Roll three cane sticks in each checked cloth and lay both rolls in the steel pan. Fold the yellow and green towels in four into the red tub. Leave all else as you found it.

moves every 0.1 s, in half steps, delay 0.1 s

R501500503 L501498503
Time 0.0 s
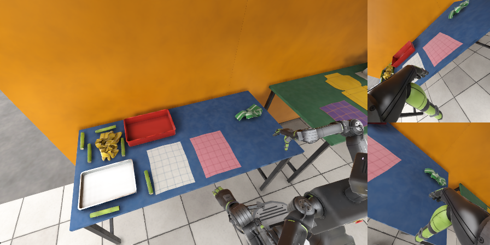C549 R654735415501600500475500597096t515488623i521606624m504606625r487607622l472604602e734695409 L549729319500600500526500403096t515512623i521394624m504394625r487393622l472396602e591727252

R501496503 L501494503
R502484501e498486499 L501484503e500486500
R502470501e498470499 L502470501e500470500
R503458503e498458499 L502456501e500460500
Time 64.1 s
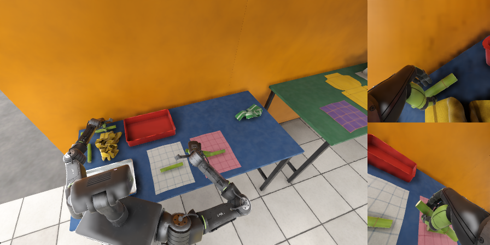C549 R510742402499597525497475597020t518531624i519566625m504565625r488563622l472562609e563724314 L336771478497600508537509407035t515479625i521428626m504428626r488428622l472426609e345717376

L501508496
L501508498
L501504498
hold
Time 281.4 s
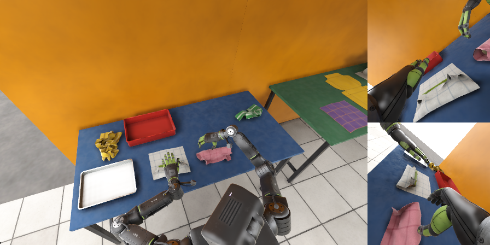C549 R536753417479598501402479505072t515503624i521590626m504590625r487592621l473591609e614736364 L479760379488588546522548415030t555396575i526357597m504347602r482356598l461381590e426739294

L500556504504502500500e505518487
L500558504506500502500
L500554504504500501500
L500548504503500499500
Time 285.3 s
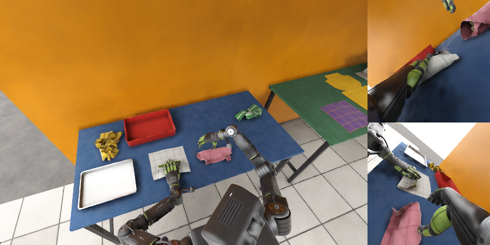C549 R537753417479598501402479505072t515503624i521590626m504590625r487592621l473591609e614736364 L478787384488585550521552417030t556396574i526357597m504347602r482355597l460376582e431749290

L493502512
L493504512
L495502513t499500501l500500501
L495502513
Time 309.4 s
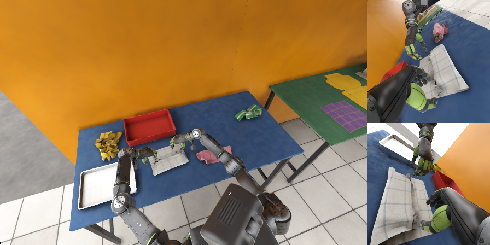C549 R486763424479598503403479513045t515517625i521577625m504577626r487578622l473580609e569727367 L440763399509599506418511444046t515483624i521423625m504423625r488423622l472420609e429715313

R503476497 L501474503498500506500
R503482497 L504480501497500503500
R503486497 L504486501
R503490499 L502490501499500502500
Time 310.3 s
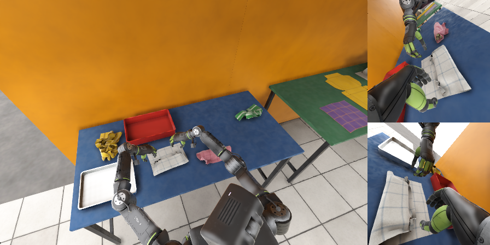C549 R486758424479598503403479513045t515517625i521577625m504577626r487578622l473580609e570725368 L440758400506600504417507444046t515483624i521423625m504423625r488423622l472420609e430710315

R517498496500502500500 L514498497 B503502503
R521498495 L518498498500502500500 B505502505
R526498493500502500500 L525498497500504500500 B507503507
R533498492500504500500 L531498497500504500500 B508504509
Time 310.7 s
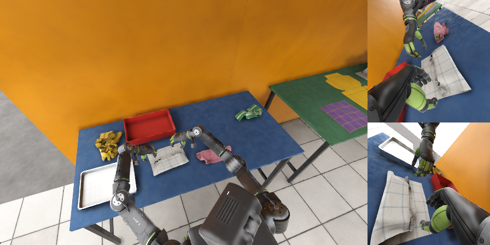C549 R486758424479598503403479513045t515517625i521577625m504577626r487578622l473580609e572727369 L440758400506600504418507444046t515483624i521423625m504423625r488423622l472420609e429711315

R538498491500504500500 L534498496500504500500e499496497 B509505509
R540498490500504500500 L538496496500504500500 B511505510
R545496490500506500500 L543496495500504500500 B512506512
R549498489498506499500 L546500497500506500500 B513506513
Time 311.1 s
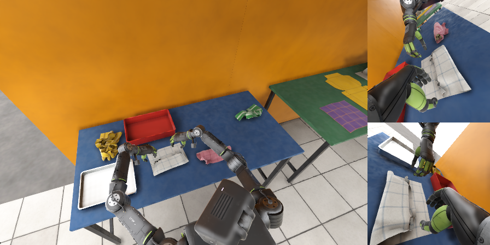C549 R486758424480598503403479513045t515517625i521577625m504577626r487578622l473580609e575732374 L440758400505600504417506444046t515483624i521423625m504423625r488423622l472420609e424710314

R552498488500504500500 L547498495500506500500 B513506514
R554498487499504502500e556514498 L549496495500506500500 B514507514
R556498488499506502500 L552496494500506500500 B514507515
R554498487500506500500 L549498495501506498500 B515507515
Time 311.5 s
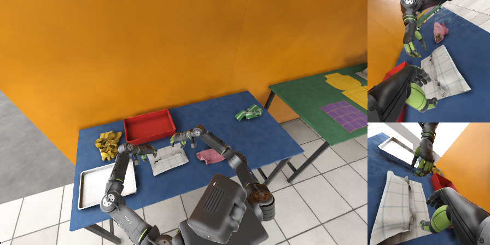C549 R487758424479598503403479513045t515517625i521577625m504577626r487578622l473580609e578736379 L440758400505600503417506444046t515483624i521423625m504423625r488423622l472420609e418711313

R554498487498506499500 L549500495501506498500 B515507515
R554498489498506499500 L549498495502506501500 B514507514
R550498487500506500500 L547496495500504500500e503494508 B513507514
R548496487500504500500 L545496494500504500500 B513507513
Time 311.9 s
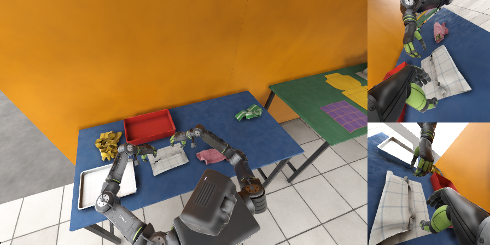C549 R486758424479598503403479513045t515517625i521577625m504577626r487578622l473580609e581739386 L440758400505600503418506444046t515483624i521423625m504423625r488423622l472420609e410711313

R547496488500504500500 L543496495500506500500 B513506513
R542500491500504500500 L538498496 B511505512
R538500491500504500500 L535498499500504500500 B510505510
R533496492500504500500 L531498497 B509504509
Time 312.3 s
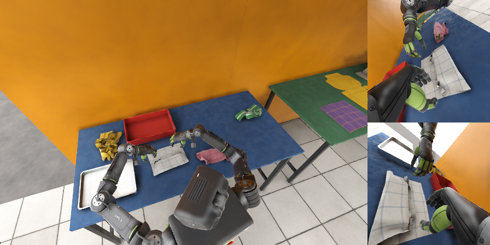C549 R486758424479598503403479513045t515517625i521577625m504577626r487578622l473580609e582740388 L440758400505600503418506443046t515483624i521423625m504423625r488423622l472420609e406711314

R527496491 L526498495500504500500 B507503507
R522498493500502500500 L520498497 B506503506
R517498496 L516496498 B504502504
R510498497 L508498497 B503501503
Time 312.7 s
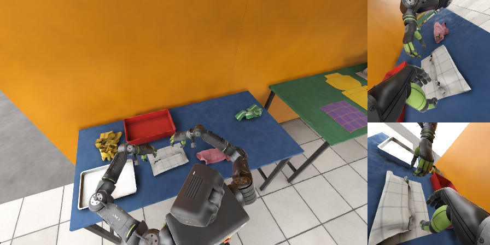C549 R486758424479598503403479513045t515517625i521577625m504577626r487578622l473580609e583741391 L440758400505600503418506443046t515483624i521423625m504423625r488423622l472420609e403711314

R505498498 L503498497
hold
hold
hold
hold
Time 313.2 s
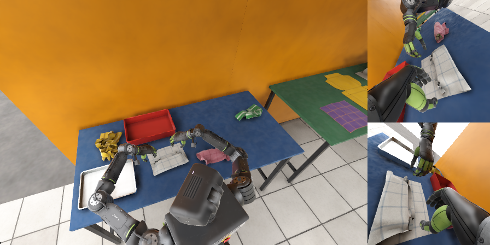C549 R486758424479598503403479513045t515517625i521577625m504577626r487578622l473580609e583741391 L440758400505600503418506443046t515483624i521423625m504423625r488423622l472420609e403711314

R498500506501496496500 L501498509500498500500
R494502515500490494500 L501500520499498502500
R491504522500486489500 L503502531499496504500
R490508526499482485500 L504506540499494504500
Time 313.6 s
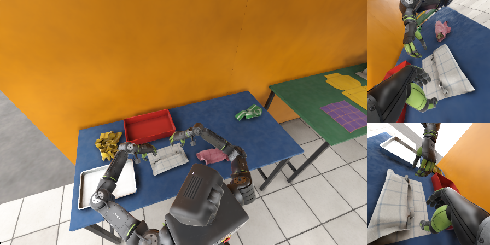C549 R485759428484599502402484506045t515517625i521577625m504577626r487578622l473580609e578739393 L440759405504600502419505442046t515483624i521423625m504423625r488423622l472420609e405711318

R490512526499480485500 L503510542499492504500
R491516524501478486500 L501516541499492504500
R493518519501478486500 L503520537499492504500
R493520517501480486500 L504524534499492504500
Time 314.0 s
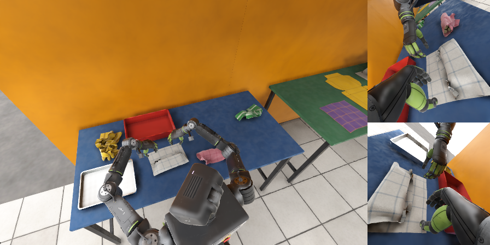C549 R484763433495600499401495491045t515517625i521577625m504577626r487578622l473580609e568734397 L440762414502600501422502437046t515483624i521423625m504423625r488423622l472420609e412712326

R494530515 L502530529
R495536513501496496500 L500536522
R498536506 L499534513
R499530502 L500528504
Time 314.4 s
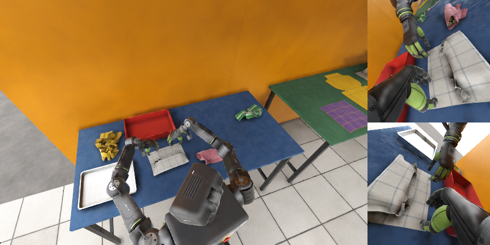C549 R483769437500600500401500485045t515517625i521577625m504577626r487578622l473580609e563734397 L440769419501600500424501435046t515483624i521423625m504423625r488423622l472420609e418715331

R501524498 L501522498
R501516498 L503516499
R501508498 L501508498
hold
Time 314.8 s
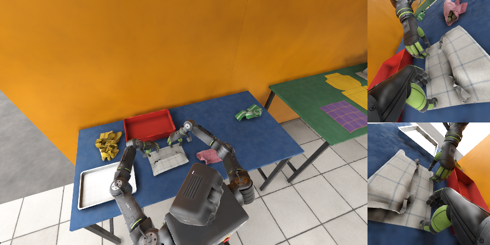C549 R483775437500600500401500485045t515517625i521577625m504577626r487578622l473580609e563736396 L440774420501600500424501435046t515483624i521423625m504423625r488423622l472420609e420718332

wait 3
R499496497
L500496496
R497496497
hold
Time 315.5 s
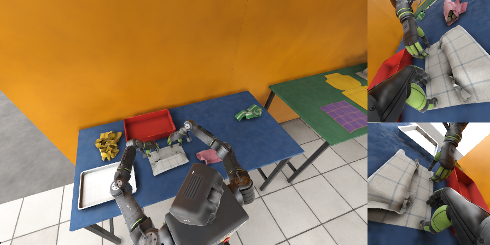C549 R483775437500600500401500485045t515517625i521577625m504577626r487578622l473580609e562736396 L440774419501600500424501435046t515483624i521423625m504423625r488423622l472420609e420718332

L499498497
hold
hold
R501500498
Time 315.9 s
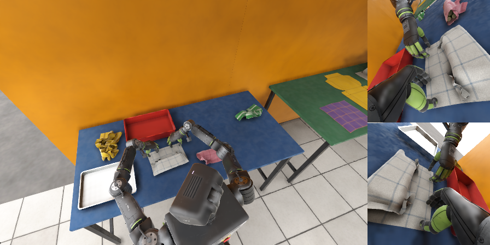C549 R482774437500600500401500485045t515517625i521577625m504577626r487578622l473580609e562736396 L440774419501600500424501435046t515483624i521423625m504423625r488423622l472420609e420718332

R501502498 L501502496
R501504496 L501504498
R501504498 L501504498
R501504498 L501502498
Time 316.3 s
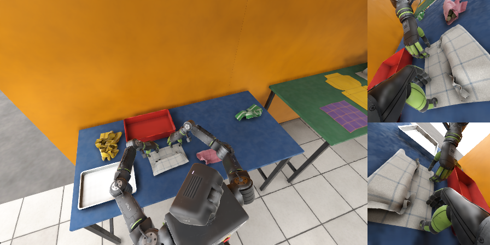C549 R482775437500600500401500485045t515517625i521577625m504577626r487578622l473580609e562736396 L440775419501600500424501435046t515484624i521423625m504423625r488423622l472420609e420718332

R501506498 L501504498
Rt500500499
hold
hold
hold
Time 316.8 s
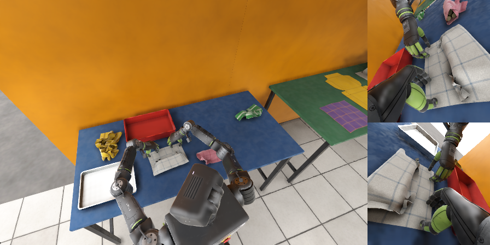C549 R482776437500600500401500485046t515516624i521577625m504577625r487578622l473580609e562736396 L440775419501600500424501435046t515484624i521423625m504423625r488423622l472420609e421718332

Rt500504500i500496500m500495500r500495500l500494500 Lt500495500i500504500m500505500r500505500l500506500
R497504497 L503504499
R495504496i500496500m500495500r500495500 L504504500i500505500r500505500
R494506498t500504500i500496500m500495500r500495500l500495500 L506504502t500495500i500504500m500505500r500505500l500505500
R493506497i500496500m500495500r500494500l500495500 L506504502i500504500m500505500r500505500l500505500
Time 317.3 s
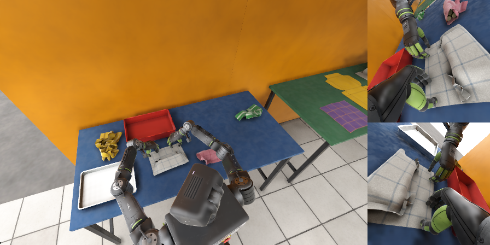C549 R482776436500600500401500485040t515518624i521573625m504573625r487573622l473574609e561736396 L440775420501600500424501435040t515482624i521427625m504427625r488427622l472425609e421718333

R493504497i500496500m500495500l500495500 L507504503t500495500i500504500r500505500l500505500
R493504497t500504500i500496500m500495500r500494500l500495500 L507504503t500495500i500504500m500505500r500506500l500505500
R493506495t500504500i500496500m500495500r500494500l500495500 L506504502t500495500i500504500m500505500r500505500l500505500
R493506495t500504500i500496500m500495500r500494500l500495500 L506504502t500494500i500504500r500506500l500505500
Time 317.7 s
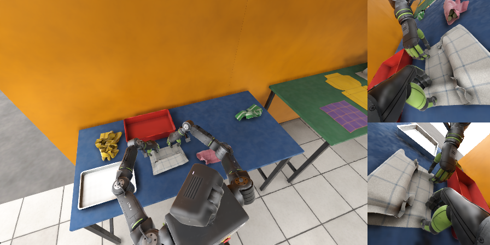C549 R480776436500600500401500485032t515520624i521568625m504567625r487566622l473568609e560736396 L442775421500600500424500435032t515479625i521432625m504433625r488434622l472432609e423718334

R493506497t500499500i500496500m500495500r500494500l500495500 L507504503t500494500i500504500m500505500r500506500l500505500
R493504497i500496500m500495500r500494500l500495500 L507504503t501493500i500504500m500505500r500506500l500505500
R493506495i500496500m500495500r500494500l500495500 L506504502t501493500i500504500m500505500r500506500l500505500
R493506495i500496500m500495500r500494500l500495500 L506504502t501493499i500504500m500505500r500506500l500505500
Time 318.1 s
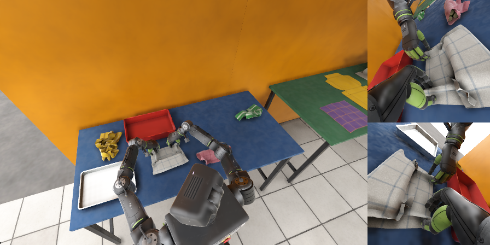C549 R479776436500600500401500485028t515519624i521564625m504562625r487559622l472562609e559736396 L443775422501600500424500435023t514475625i521436625m504438625r488441622l472437609e424718335

R493506497i500496500m500495500r500494500l500495500 L507504503t500493499i500504500m500505500r500506500l500505500
R493504497i500496500m500495500r500494500l500495500 L507504503t500493499i500505500m500505500r500506500l501505500
R493506495i500496500m500495500r500494500l500495500 L506504502t500495500i500505500m500505500r500506500l501505500
R493506495i500496500m500495500r500495499l500495500 L506504502t500496500i500504500m500505500r500505499l501505500
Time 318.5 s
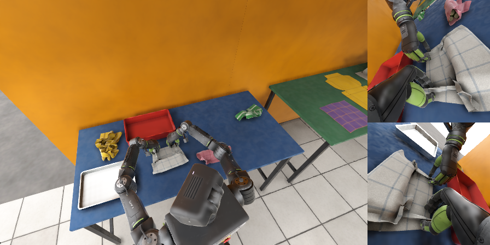C549 R477776436500600500401500485024t514517624i521558625m504554625r487551622l472556609e557736395 L444775423501600500424501435009t515467624i521443625m504445625r488449622l472444609e425718336

R493506495i500496500m500495500l500495500 L506504502t500496500i500504500m500505500l500505500
R493506497i500496500m500495500l501496500 L506504502t500495500i500505500m500505500l500505500
Ri500496500m500496500 Lt500494500m500505500l500503500
Ri500496500 L503504499t500494500i500505500m500503500
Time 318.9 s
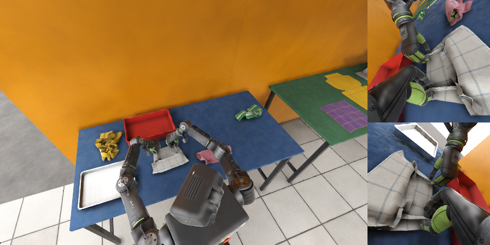C549 R476776436500600500401500485019t514517624i521553625m504549625r487547621l472550609e556736395 L445775424501600500424501435001t515465624i521447625m504451625r488452621l472450609e426718337

Ri500496499l500499500 Lt500493500i500505499
Ri500496499 Lt500495499i500502499
Rt501517498i500496498m500498499 Lt501485495i499507497m500505498
Rt502527495i499492497m501495498 Lt502474489i498513494m501507496
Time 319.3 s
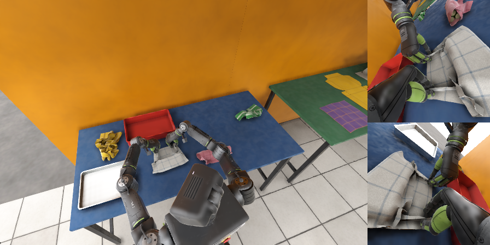C549 R475776436500600500401500485015t514517624i521548625m504547625r487547621l472549609e556736395 L445775424501600500424501435000t515463626i521449626m504452626r488452621l472451609e427718337

R501504496t503535490i499488494m501493496 Lt504467485i498516493m501509495
Rt503526491i499489495m501494497
Ri499487494
Rt503523491i501487494 Lt504467485
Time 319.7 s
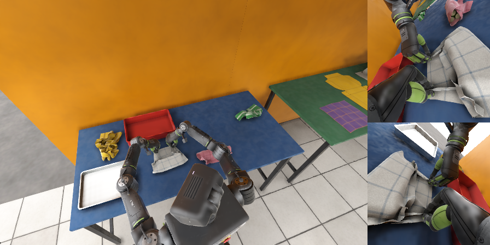C549 R475776436500600500401500485000t515533623i518546624m505544624r487547621l472549609e556736395 L445775424501600500424501435000t515463625i521451625m504453626r488452621l472451609e427718337

Rt503524491i500486494 L500506496
hold
Rt503524491
hold
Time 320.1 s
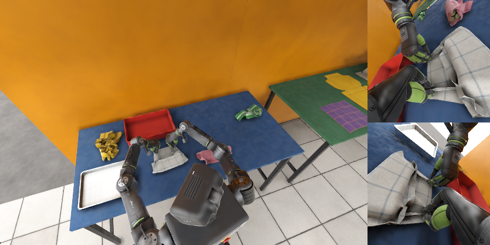C549 R475776436499600500401499485000t515533623i520545624m505545624r487547621l472549609e556736395 L445775424501600501424501435000t515463625i522451625m504453626r488452621l472451609e427718337

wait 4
R501496496 L501500496
R502488494 L503490493499498502500
R501476492 L504478489
R502464488i499486493 L505468487500500500500
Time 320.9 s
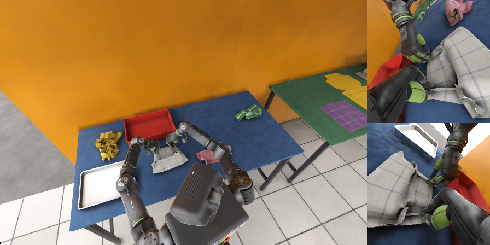C549 R476775435500600500401500485000t515534623i520546624m505545624r487547621l472549609e557735396 L445774424500600500424500435000t515462625i522451625m504453626r488452621l472451609e424717335

R504460484500502500500 L507464483500502500500
R507464483 L507464481500504500500
R507468481 L507468481500506500500
R508468480 L508470480
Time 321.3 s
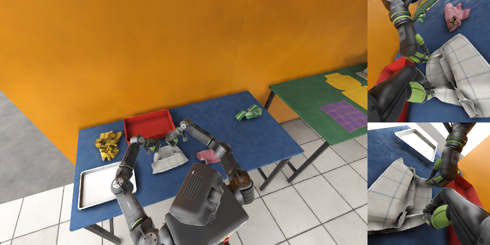C549 R477767432500600500401500486000t515534623i521546624m505545625r487547621l472549609e560734397 L447767421500600500423500436000t515462625i522451625m504453626r488452621l472451609e420714333

R509470478 L509472476500504500500
R510472474 L508474473500506500500
R511476472 L509476471498506499500
R512478470 L512478470498504499500
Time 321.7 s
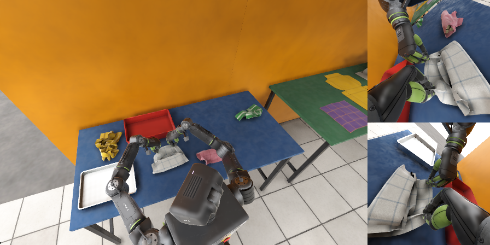C549 R478762428500600500401500486000t515534623i521546624m505545625r487547621l472549609e563734397 L448762416499600500421500439000t515462625i522451625m504453626r488452621l472451609e417713330

R512480470 L512480468500504500500e481488484
R512482468 L512484468501504498500e479486481
R513486466 L512486468501504498500e482492485
R512488468t503524490 L512488470500504500500e486498486
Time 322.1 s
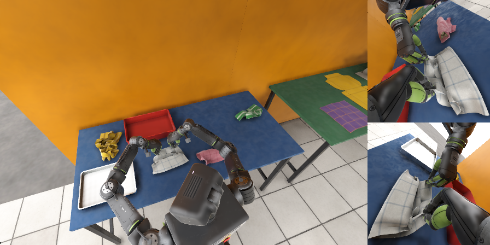C549 R481758422500600500401500486000t515534623i521546624m505545625r487547621l472549609e567734397 L451758410500600500419500442000t515462625i522451625m504453626r488452621l472451609e412710326

R507492481 L508492480e493502491
R503494493
hold
L501498498
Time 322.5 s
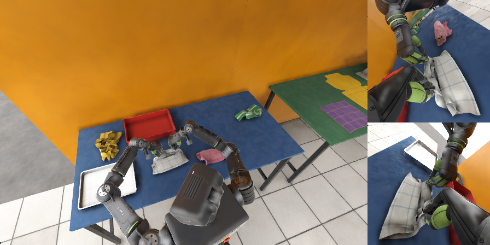C549 R482756418500600500401500486000t515534623i521546624m505545625r487547621l472549609e569735396 L452756406500600500418500443000t515462625i522451625m504453626r488452621l472451609e410710324

hold
hold
hold
R502498494 L503498493
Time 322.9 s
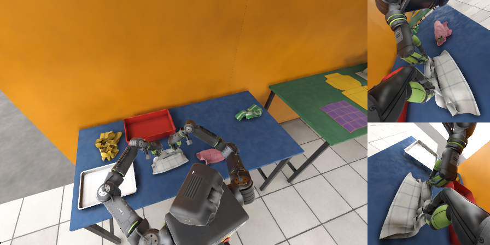C549 R482756418500600500401500486000t515534623i521546624m505545625r487547621l472549609e569735396 L453756406500600500418500443000t515462625i522451625m504453626r488452621l472451609e410710324

R504500489 L505500487500502500500
R509502482500498500500 L508502480500504500500
R511504476 L509502476500504500500
R510506474 L508502473500504500500
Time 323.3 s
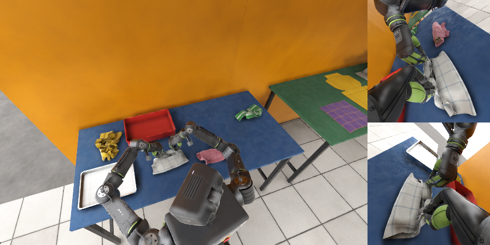C549 R484757415500600500401500485000t515534623i521546624m505545625r487547621l472549609e571735396 L454757404500600500417500445000t515462625i522451625m504453626r488452621l472451609e409710323

R510506474 L510504474500504500500
R510508474 L510506474500504500500
R509508476 L509508476498506499500
R509510478 L509510476498506499500
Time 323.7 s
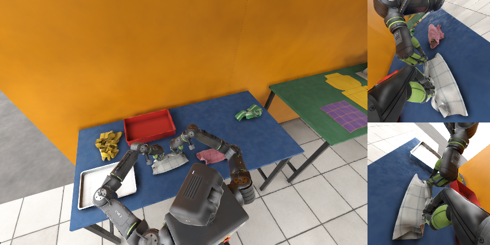C549 R486759410500600500401500485000t515534623i521546624m505545625r487547621l472549609e574738394 L456758398500600500415500447000t515462625i522451625m504453626r488452621l472451609e406711319

R511512478 L509512476500504500500
R511512478 L507512477500504500500
R509512478 L509512478501506498500
R507510477 L509510478501506498500
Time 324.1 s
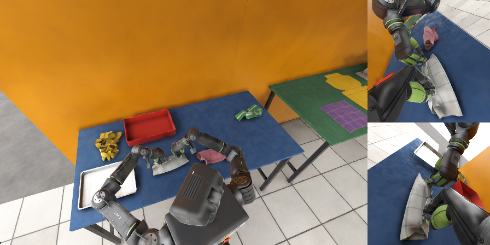C549 R488762405500600500401500485000t515534623i521546624m505545625r487547621l472549609e578740392 L458762393500600500413500451000t515462625i522451625m504453626r488452621l472451609e405714316

R509508476 L509508476500506500500
R510506474 L510504474e493496491
R510502474 L511504472500504500500
R510502474 L510502474500504500500
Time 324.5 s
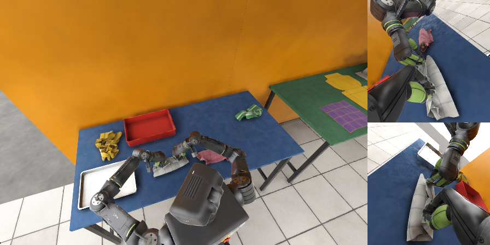C549 R490764400500600500401500485000t515534623i521546624m505545625r487547621l472549609e581742391 L460763388500600500411500454000t515462625i522451625m504453626r488452621l472451609e403714314

R509502476 L509502476500504500500
R509500478 L509500478500504500500
R510500480 L508498480
R508498486 L506498485500502500500
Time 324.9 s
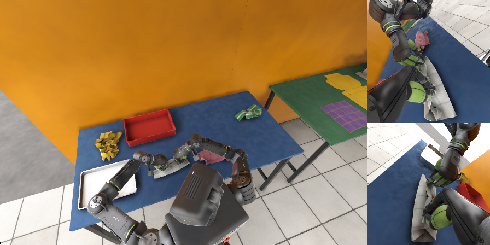C549 R492765396500600500401500485000t515534623i521546624m505545625r487547621l472549609e583742390 L462764384500600500410500456000t515462625i522451625m504453626r488452621l472451609e402714312

R504498489 L504498489
L503498493
hold
hold
